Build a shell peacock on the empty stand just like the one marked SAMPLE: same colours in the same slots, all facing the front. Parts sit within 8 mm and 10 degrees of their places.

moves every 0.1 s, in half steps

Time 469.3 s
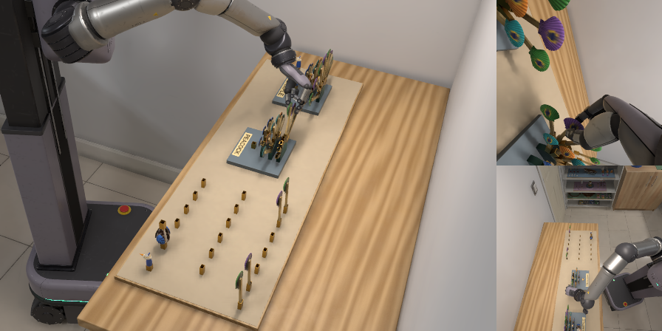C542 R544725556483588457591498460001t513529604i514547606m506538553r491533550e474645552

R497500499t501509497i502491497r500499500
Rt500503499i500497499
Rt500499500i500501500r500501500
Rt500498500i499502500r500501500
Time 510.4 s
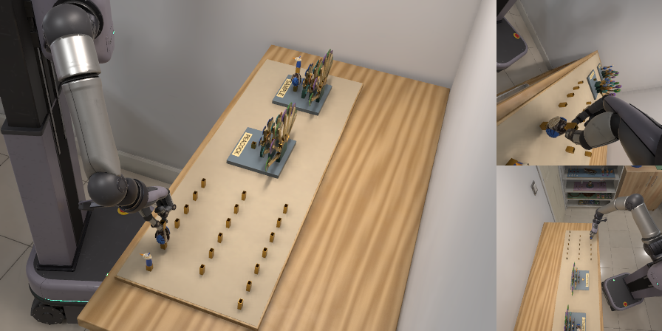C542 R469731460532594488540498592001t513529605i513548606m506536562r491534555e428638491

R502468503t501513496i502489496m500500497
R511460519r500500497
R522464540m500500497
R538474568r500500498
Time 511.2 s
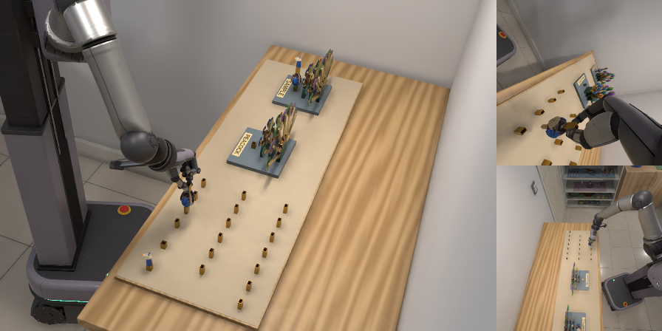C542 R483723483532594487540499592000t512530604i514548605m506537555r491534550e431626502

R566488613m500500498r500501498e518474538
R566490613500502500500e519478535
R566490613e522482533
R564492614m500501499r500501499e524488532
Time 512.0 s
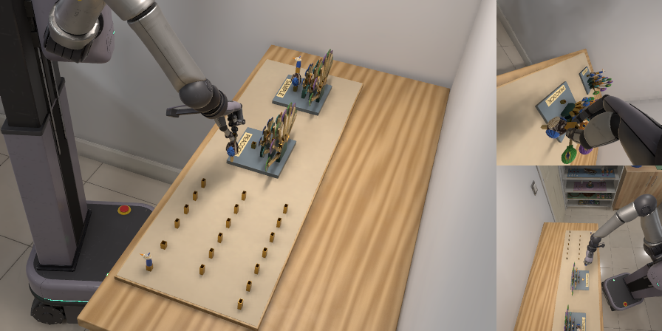C542 R507720524531594487541499591000t512530604i514548605m506538553r491535547e441621516

R563494609e542504537
R557496599e541506535
R549500585e537508530
R536508560e529514514
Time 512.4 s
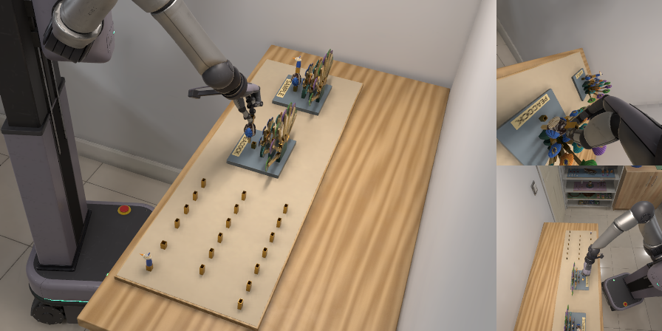C542 R516720539531594487541499591000t512530604i514548605m506538553r491535547e448621523

R521516539e522518500
R509512518e513514494
R503506508t502511497r500501499e506506494
R499500503e502502496
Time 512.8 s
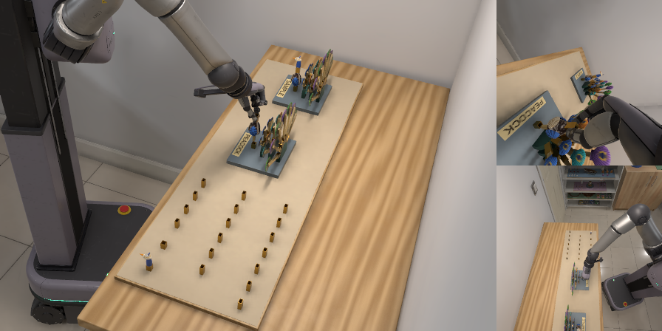C542 R519723544531594487541499591000t512530604i514548605m506538553r491536547e451624523

Re501500497
hold
Rt502511496r500499502
hold
hold
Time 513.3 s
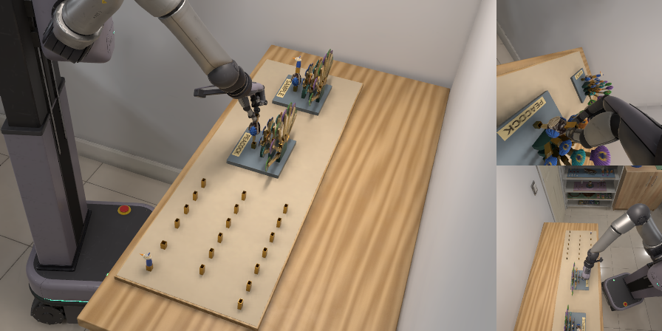C542 R519723544532594487541499591000t513530604i514548606m506538553r491536548e452624523

Rr500499501
Rr500499501
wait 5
R501502504
R503506508
R503508508
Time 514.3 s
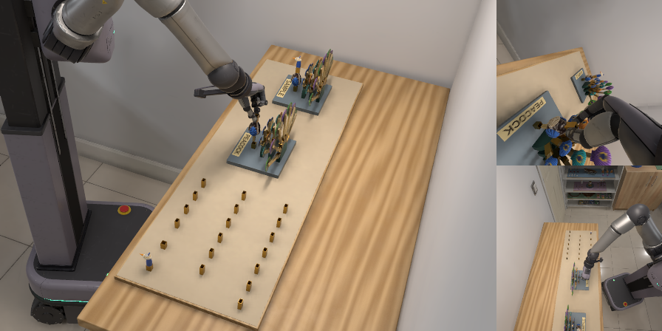C542 R520723545532594487541499591000t513530604i514548606m506538553r491534549e452624523

R501510504
R499514503
R498514501
R498510501
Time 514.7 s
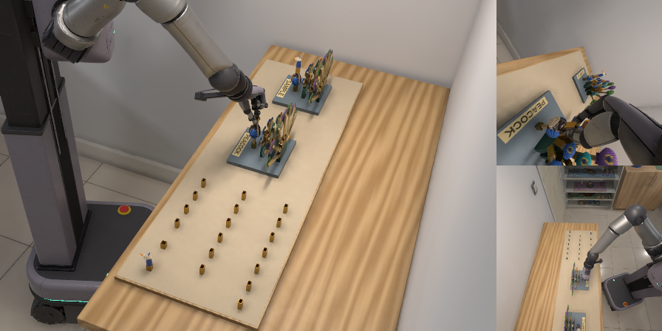C542 R520725545531594487541499591000t513530604i514548606m506538553r491534549e453626521

hold
hold
hold
R498504501e498510482
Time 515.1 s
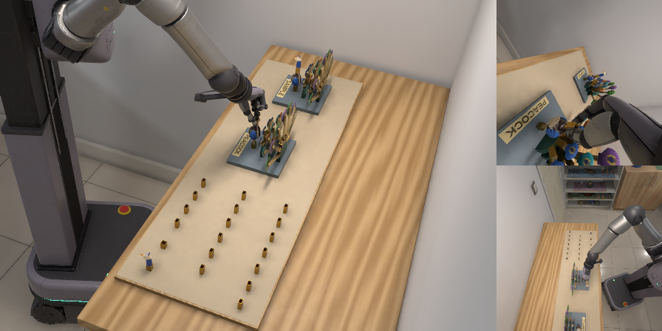C542 R520726545532594487541499591000t513530604i514548606m506538553r491534549e453627520

R498510501
R498512501
R498510501
R498506501e498512482
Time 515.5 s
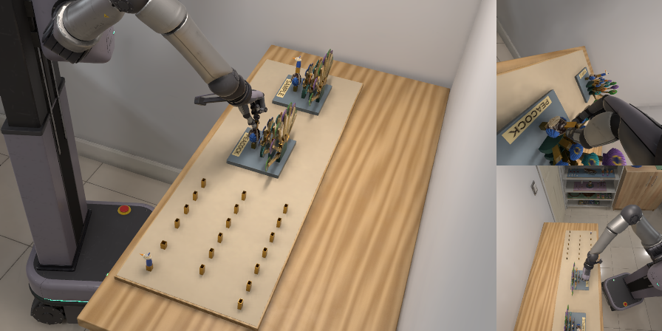C542 R520729545532594487541499591000t513530604i514548606m506538553r491534549e453629517

Re497508485
hold
hold
hold
R499500503t501508497i501492497r500499501
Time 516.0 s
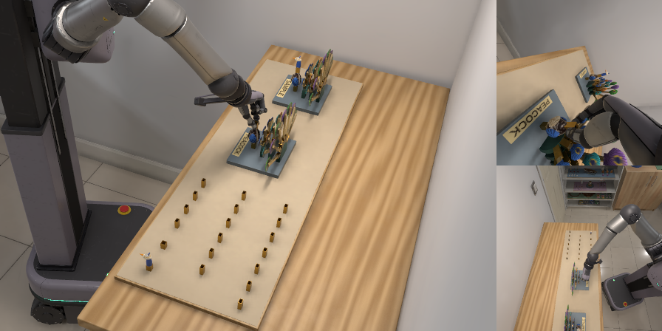C542 R520729545532594487541499591000t513530604i514548605m506538553r491534549e453630515

Rt500503499i500497499r500499500
Rt500499500i500501500r500501500
Rt500498500i500502500r500501499e496506486
R499498503t500497500i500503500
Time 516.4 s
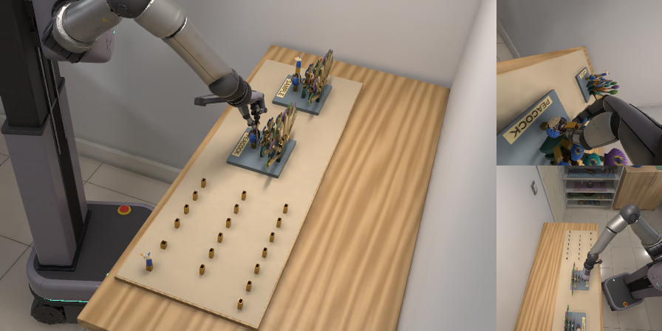C542 R520729545532594487541499591003t513528604i513550606m506538553r491535549e453631514

R497494502t501496500i500504500
R495480503t500494500i499506500m500498503r500499503
R491468501m500498504r500499505
R482464483m500499506
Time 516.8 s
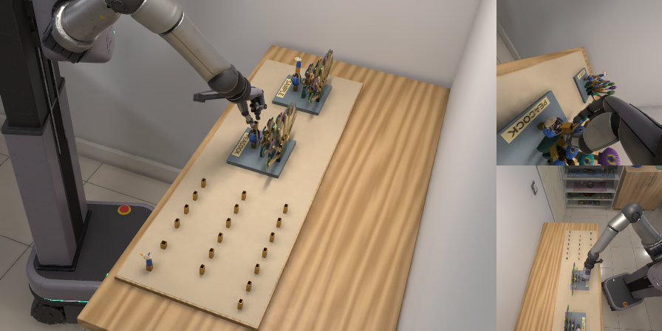C542 R519726545532594487541499591011t513522604i513556606m506536556r492534553e451629515

R468472459m500500504r500500503e462472501
R453484430r500500502e453478483
R443494411m500500502e448486472
R437500398r500500501e447490468
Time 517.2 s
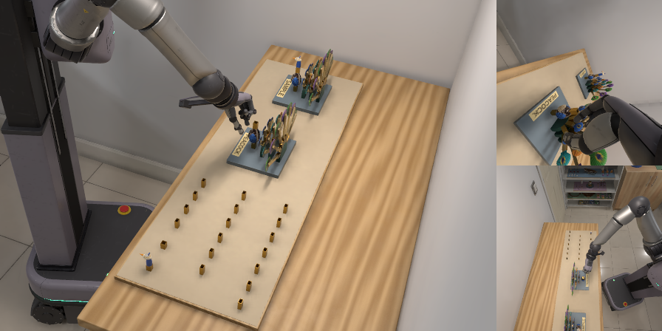C542 R510723531532594487541498591012t513522604i513557606m506536560r491534555e443625512

R434504395m499500502e450494468
R433506393e455498472
R435508392e461502473
R437510391m500501501e466508475
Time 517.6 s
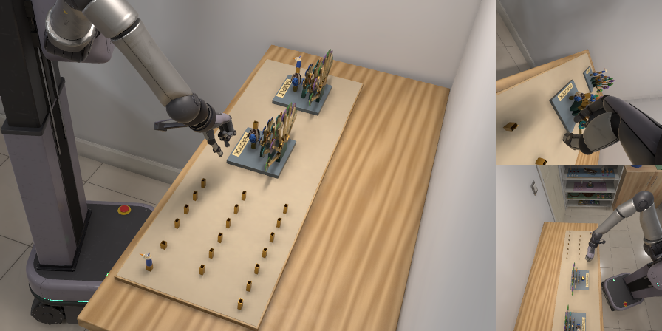C542 R500724514532594488541498591012t513522604i513557606m505536561r491534555e434624506

R437512391e478508478
R435514392m500501501e484512479
R437514391e486518476
R438516392e484526470
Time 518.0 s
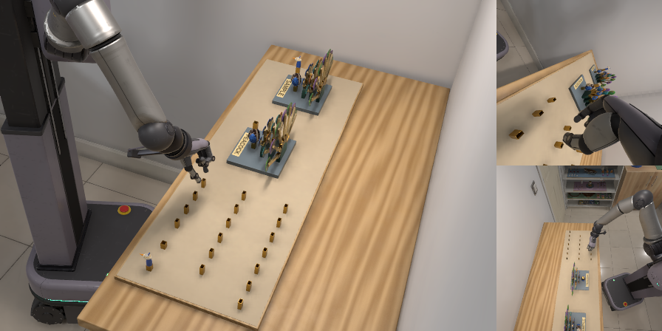C542 R487727491532594488541498591012t513522604i513557606m505537562r491534555e430626502

R438516392e487530466
R438518392e487536463
R437520391e488542460
R438522392e488550457
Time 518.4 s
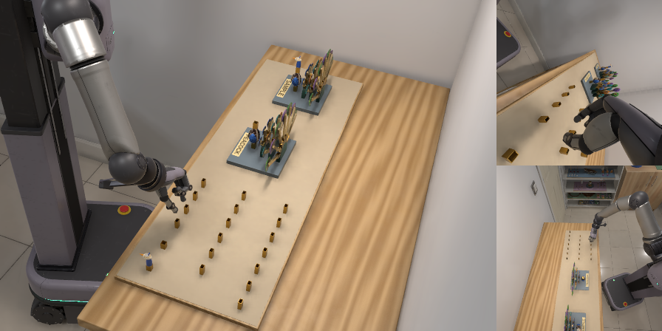C542 R475730471532594488541498591012t513522604i513557606m505537562r491534555e427633495

R438522392e490558456
R441526397
R448530405
R459536421
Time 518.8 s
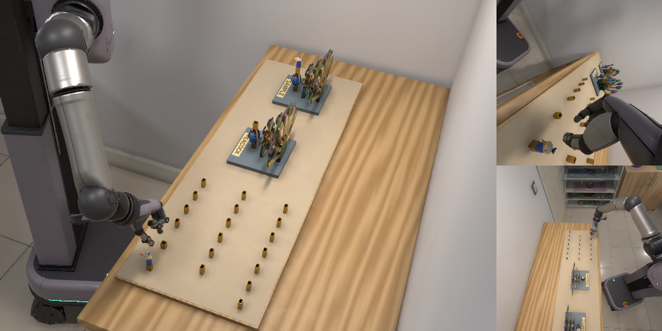C542 R465735452532594488540498591012t513522604i513557606m505537562r491534555e425644488

R473542441
R487544466
R498542487
R503528498
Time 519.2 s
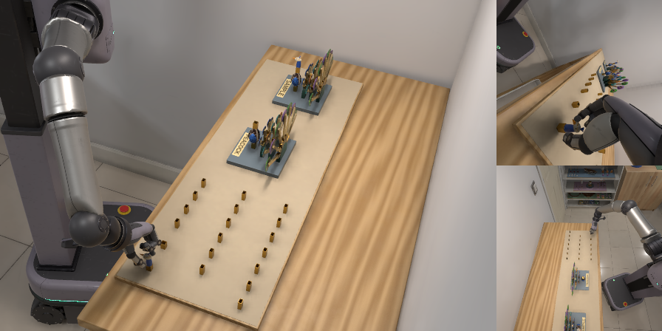C542 R463743446532594488541498591012t513522604i513557606m505537562r491534555e423655483

hold
hold
hold
R501498502500498500500t500504500i500495500
R504498502t500505500i501494500
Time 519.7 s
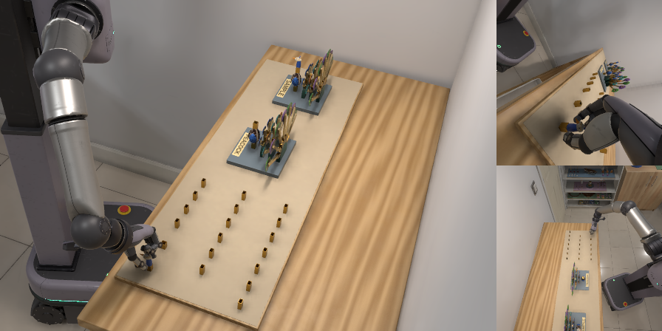C542 R463744445532594487540499592010t513523604i513555606m505537562r491534555e423656482

Ri501494500
Rt500504500i501494500
Rt500504500i500494500
R499496503t500502500
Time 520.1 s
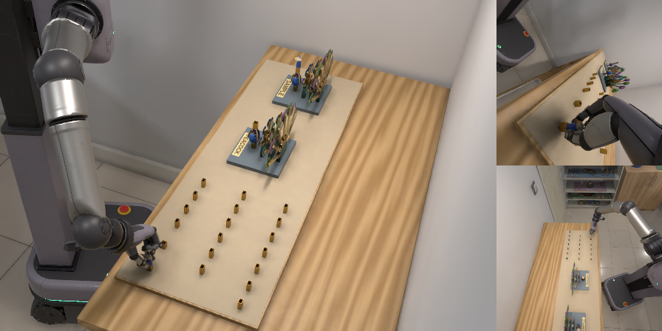C542 R464744446532594488540499592004t513527605i513550606m505537562r491534555e423656482

Rt500504499i500495498
R499496503t501508497i502491496m500500498r500500498
R501484502t501512496i502489495m500500497
R502468503r500500497
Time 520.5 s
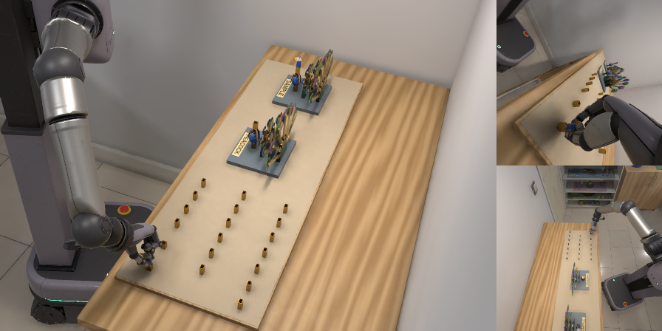C542 R464742445532594488540499592002t513527604i514548605m505537560r491534554e423656483

R509460518t501512496i502489496m500500497
R520458537r500500498
R532464563m500500497r500500498
R547468584500502500500
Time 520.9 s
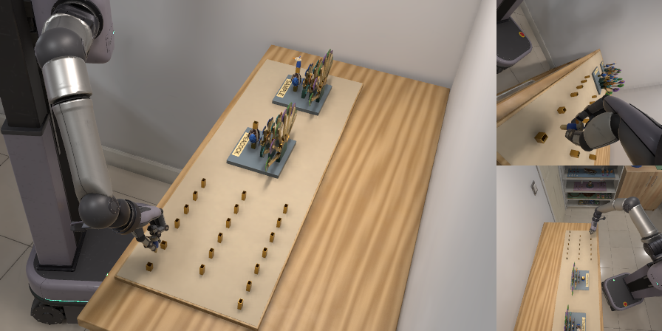C542 R467736451532594487540499592002t513528604i514548605m505537558r492534551e425647486

R554470599m500500497r500500498
R558470605e518438541
R558472608m500500498r500501498e519444543
R561472609e518452541
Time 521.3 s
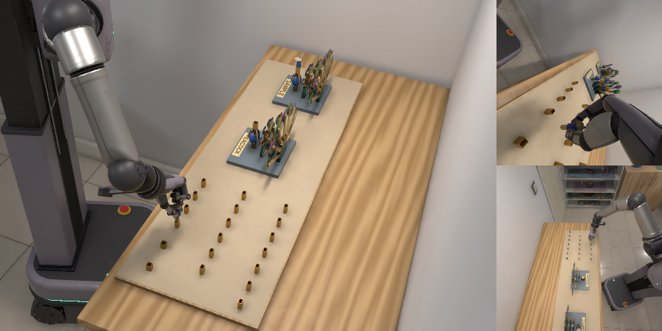C542 R477731469532594487541499591002t512528604i514548605m505537555r491534549e427635493

R561474609502502499500t502511497m500501498r500501498e514458539
R559472607
R558474608
R558474608500500500500
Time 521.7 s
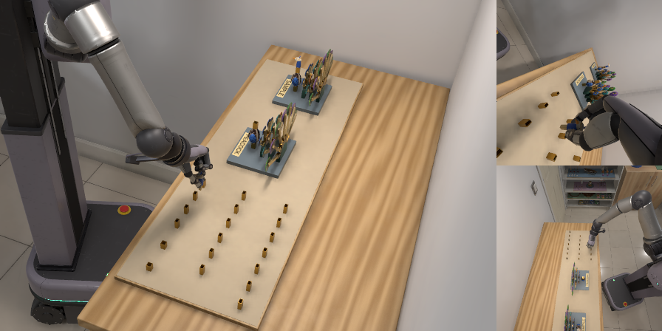C542 R489726491532594487542499591003t513528604i514548605m505538553r491535547e430628500

R561474609r500501499
R561474609500502500500e524476537
R559476607e528480539
R558478608e530484538
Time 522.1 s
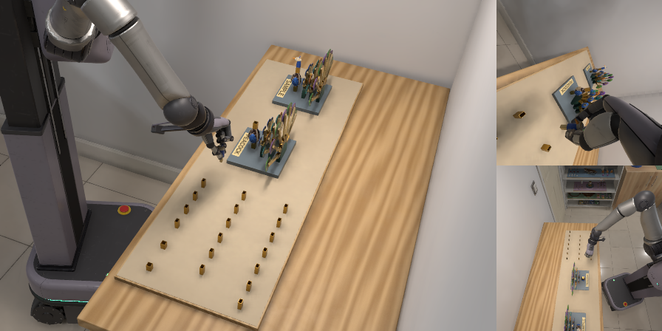C542 R500722511531594486543499590003t513528604i514548605m505538553r491536546e434623507

R558478608e530488538
R559476607e533490538
R559478607502502499500e535492542
R557480604e536494543
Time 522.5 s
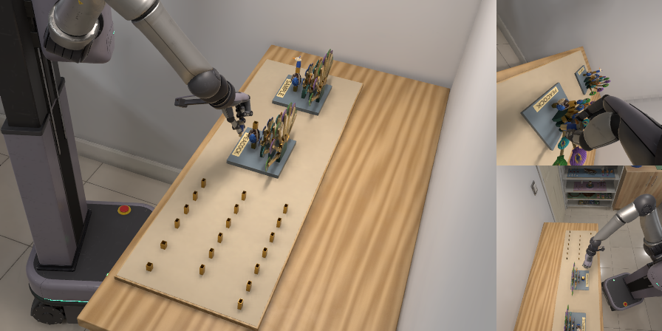C542 R511718530531594486544499590003t513528604i514548605m505538553r491536546e440621515

R551482594e535496542
R542488580
R529500555
R518510534
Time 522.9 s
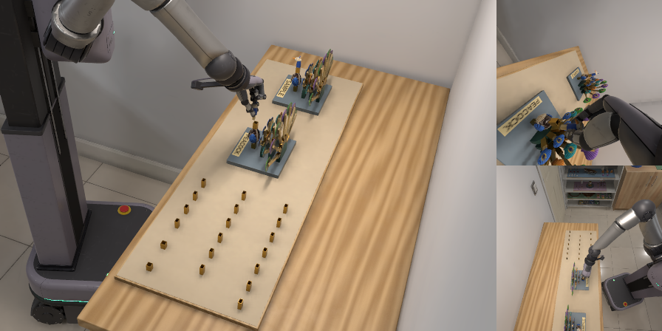C542 R519717543531594486544499590003t513528604i514548605m505538553r491536546e447621522

R508510516
R503504508t503512496i501489496
hold
hold
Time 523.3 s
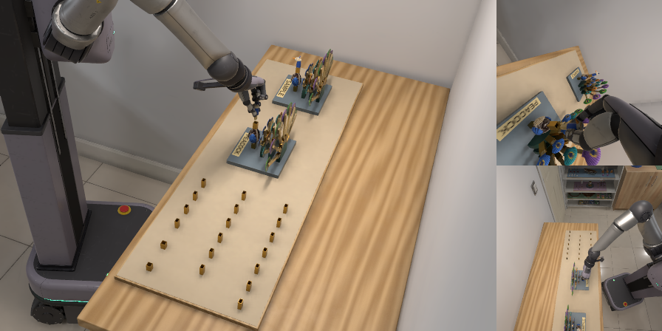C542 R519718544531594487544498590003t513528604i514548605m505538553r491536546e448622521

hold
Rr500499502
hold
hold
Rr500499502
